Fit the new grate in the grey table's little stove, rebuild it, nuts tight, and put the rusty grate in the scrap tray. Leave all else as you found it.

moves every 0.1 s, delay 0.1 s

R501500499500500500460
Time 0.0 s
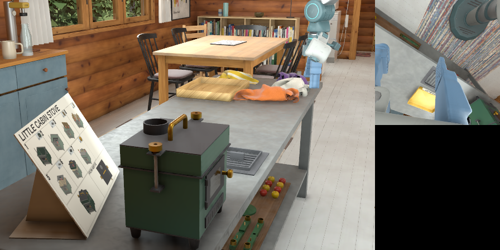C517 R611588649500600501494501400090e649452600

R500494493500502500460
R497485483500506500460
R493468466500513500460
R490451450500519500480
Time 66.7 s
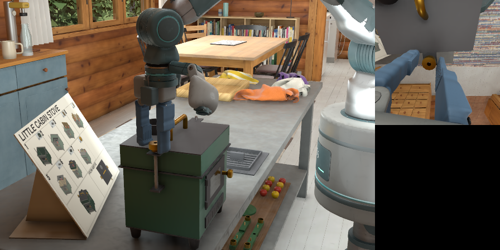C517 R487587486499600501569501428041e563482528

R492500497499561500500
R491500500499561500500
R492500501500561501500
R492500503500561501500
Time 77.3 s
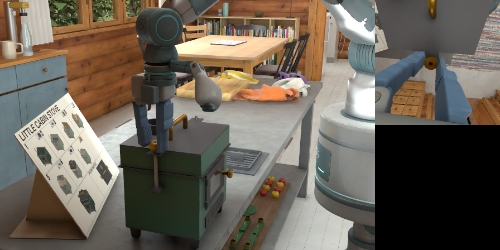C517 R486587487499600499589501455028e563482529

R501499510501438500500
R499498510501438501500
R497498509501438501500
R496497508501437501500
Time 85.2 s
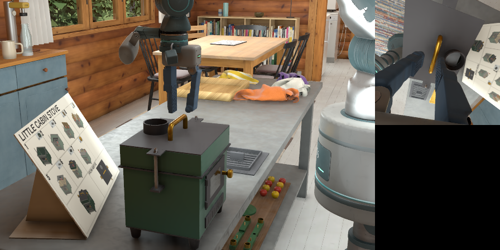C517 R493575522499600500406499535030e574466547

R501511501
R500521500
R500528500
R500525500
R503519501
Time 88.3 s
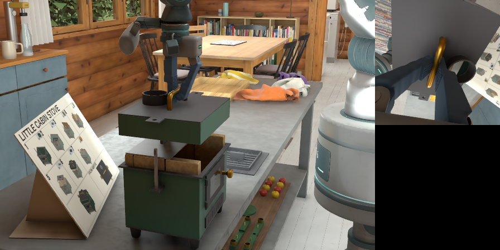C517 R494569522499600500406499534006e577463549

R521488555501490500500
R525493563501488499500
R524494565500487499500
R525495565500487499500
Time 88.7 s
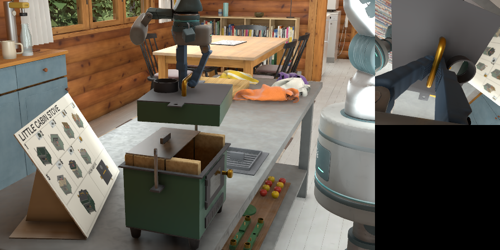C517 R501565542498600500402499519006e586457557

R525495566501487499500
R525495566501488499500
R525495566501488499500
R524496566501488500500
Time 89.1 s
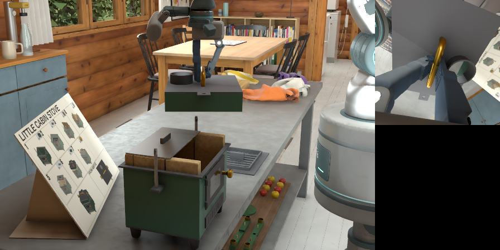C517 R511565568499600499400499500006e594453567

R525496566501487500500
R524495565501487499500
R525495565501487499500
R524495565502487499500
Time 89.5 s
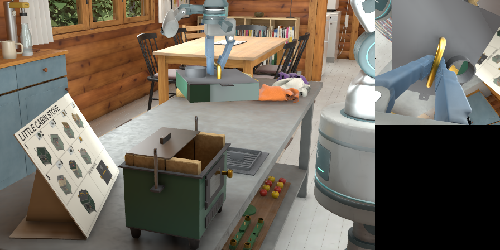C517 R521565594499600499402499480006e600451574

R525496565502487499500
R524495565501488499500
R524496565501488499500
R524495565501487500500
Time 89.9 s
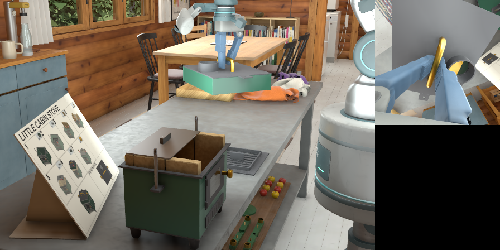C517 R531565620499600499408499461006e603451582

R524495565502487500500
R524495565502487500500
R524495565502488499500
R524495565501487499500
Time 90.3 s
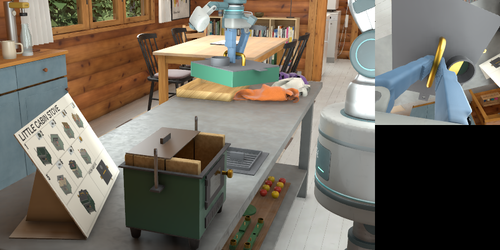C517 R541565647499600500417499444006e603453592

R524497565501487499500
R524508565502487500500
R524521565502488500500
R524539565501488499500
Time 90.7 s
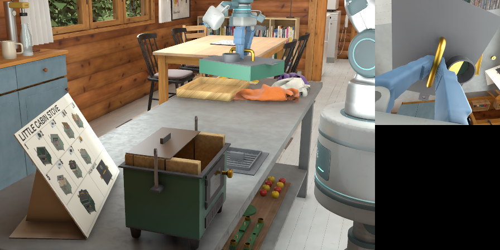C517 R551567673500600500430499428006e602458605

R524553566501487499500
R524563565502487499500
R525565565502487500500
R525564565502487500500
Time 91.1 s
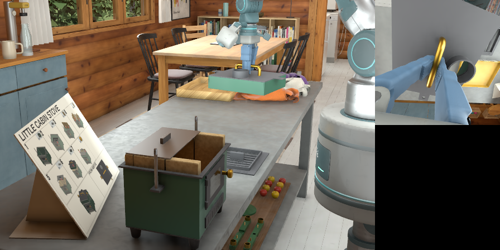C517 R560588699500600499445500416006e599473628

R524564564502488500500
R520564555502490500500
R516562542502492500500
R509551525502495500500
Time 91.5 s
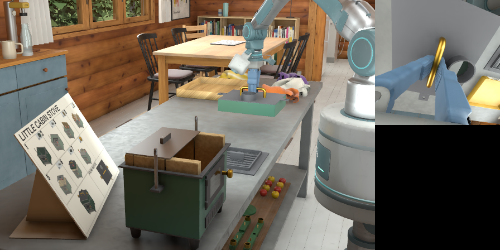C517 R570616724500600499461499408006e599499649

R504537511
R500521502
R500510499
hold
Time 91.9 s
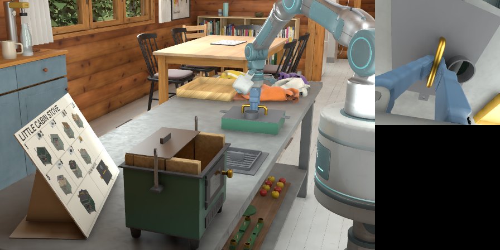C517 R573635731500600500465501406006e599515657

R500498499
hold
hold
R500503499500499500524
hold
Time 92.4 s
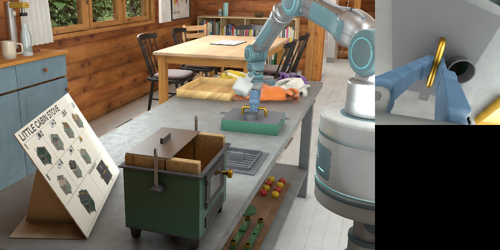C517 R573635731500600501465501406006e599516657

hold
hold
R501498498
R501488496
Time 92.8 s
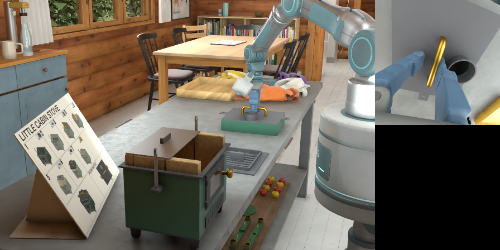C517 R572636731501600501466501406030e599517657

R500471495500500501536
R499451495
R497438487
R492432473
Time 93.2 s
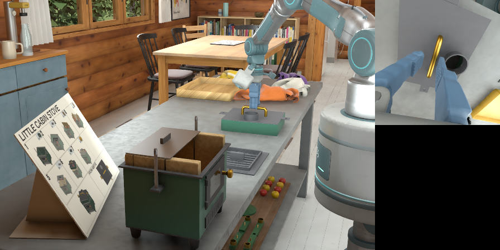C517 R572625730500600501466501406038e600509654

R485431457
R479430444
R476435436
R475443433
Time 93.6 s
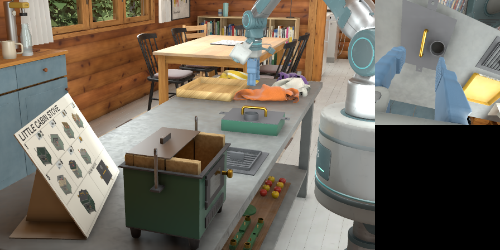C517 R566597716499600502466501406066e600485639

R475460433
R475478433
R476492433
R476499433
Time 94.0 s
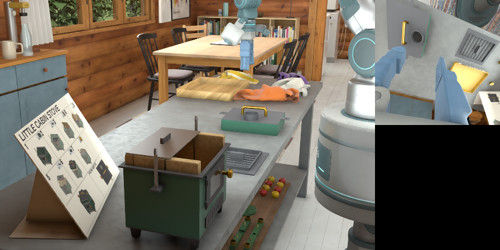C517 R555579690500600502466502406066e599467619

R475501433
R475501432
R475501433499501500500
R476501433
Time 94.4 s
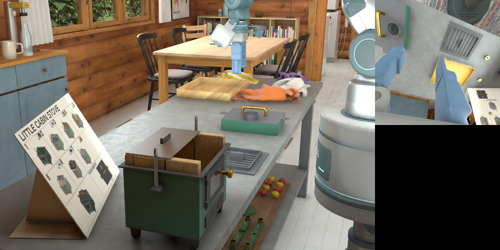C517 R545579664500600502466501406066e597460605

R476501433
R475501433
R475502433
R475502433
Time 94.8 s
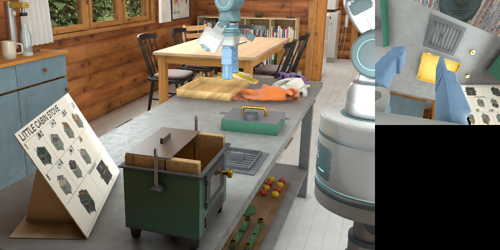C517 R534579637500600502465502406066e595456592

R475501433
R475501434
R475501434
R475502433
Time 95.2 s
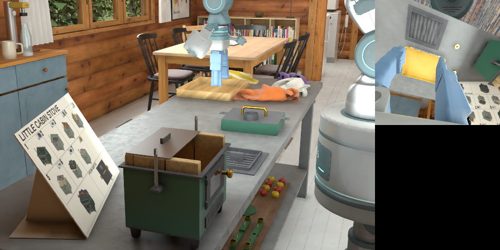C517 R523579611500600502465502406066e592455582

R475501433
R475501433
R475501434
R475502434
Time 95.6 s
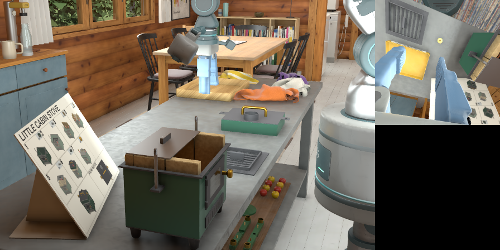C517 R512579585500600502465501406066e587456573

R474502434
R475502434
R474501434
R475501434
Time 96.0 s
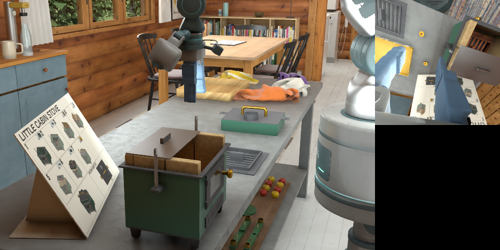C517 R502579559500600501465501406066e580460563

R474502434
R475502434
R477503440
R481505449
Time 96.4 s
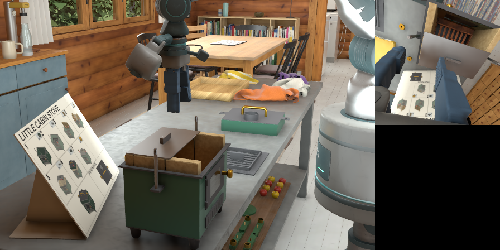C517 R491579533500600501465501406066e571466551

R486512465
R493521482
R498523494
R501517500
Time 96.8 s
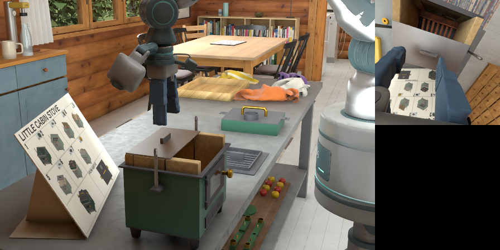C517 R485583517500600501465501406066e565474543

R501509500
hold
hold
hold
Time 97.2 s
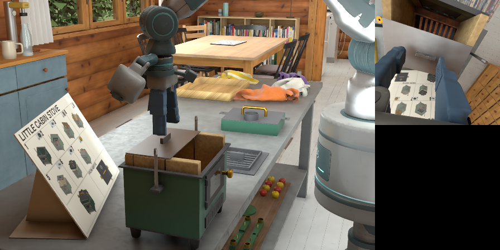C517 R485588517499600501465500406066e563475543

R501510501
R501519501
R501520503
R502513505
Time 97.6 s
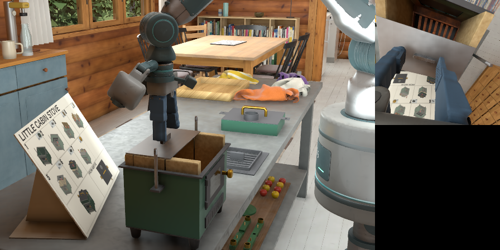C517 R484592517499600500465500406066e562477542

hold
hold
hold
R501501501500500500460
R501501501499500500460
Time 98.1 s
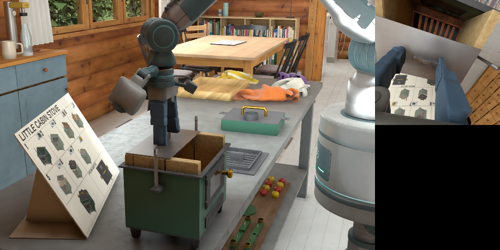C517 R485594518499600500465500406066e561478543

R501501501499500500460
R501501501500500500460
R501501501500500500460
R501501501500500500490
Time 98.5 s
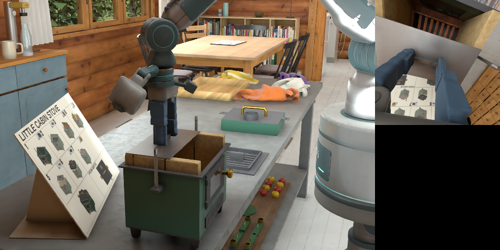C517 R485594518499600499465499406049e561478543

R501500501500500500490
R501494501500500500490
R501488501
R501481501
R502481501
R501485501
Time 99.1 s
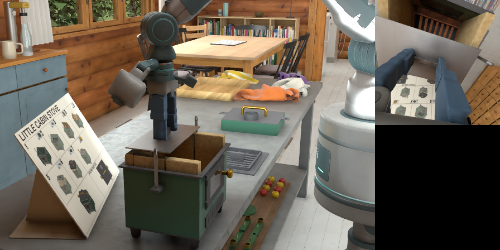C517 R485590518499600499465499406049e562476543

hold
hold
R501499501501500500500
hold
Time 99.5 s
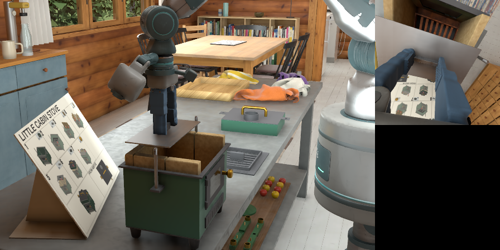C517 R485587518499600499465499406049e564475544

hold
R502489502
R503480506500499500500
R508470518500496500500
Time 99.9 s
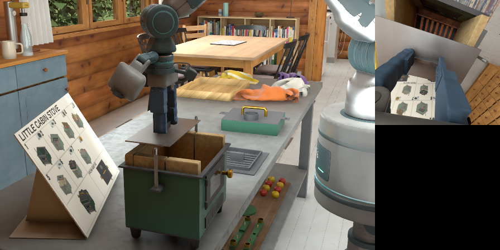C517 R485585518499600500465499406049e564474544

R514469533501492500500
R520477549501488500500
R525489559501485499500
R527497564501484499500
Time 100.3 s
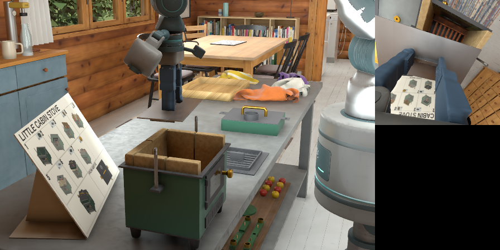C517 R491576532498600500478499402049e572466550

R527498564501484499500
R527499564501484499500
R526499564501483499500
R526499564501483500500
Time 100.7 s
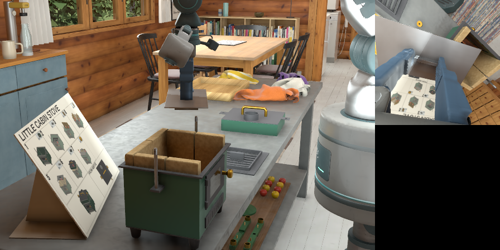C517 R501575558499600499501499400049e581459562

R526499564502484500500
R527499564502484500500
R526499564502484499500
R526499564502484499500
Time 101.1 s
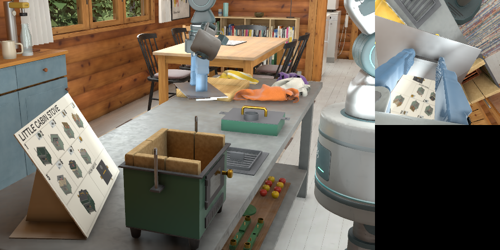C517 R512575583499600499525500403049e588455571

R526499564502484499500
R527499564501483500500
R526499564501483500500
R526500563502484500500
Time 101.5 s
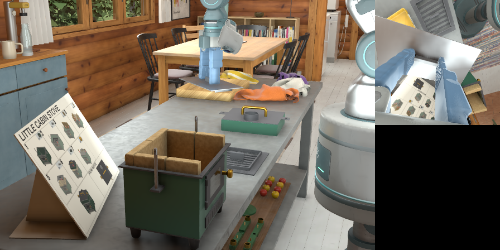C517 R523575609499600499547500412049e593454580

R526502563502484500500
R526513563502484500500
R526527564502484500500
R525545563502484499500
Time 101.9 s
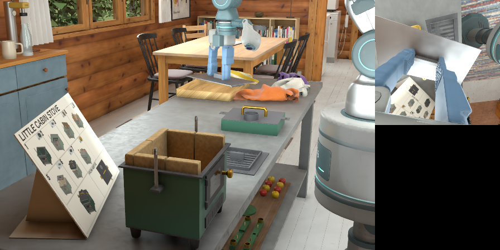C517 R533579634499600499566500425049e596455590

R525558563502483499500
R526566563502483500500
R526567564502484501500
R527567563502484500500
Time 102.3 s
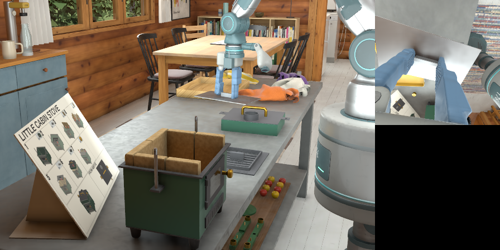C517 R544602660500600500582500443049e589466610

R525568561502484500500
R521568552502486500500
R517565541502490501500
R510553523502494501500
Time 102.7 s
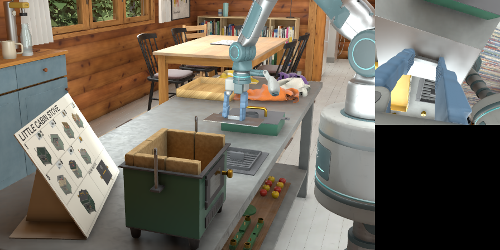C517 R553630683500600500592500462049e585487633

R505540510
R501525502
R500515500
R499506499
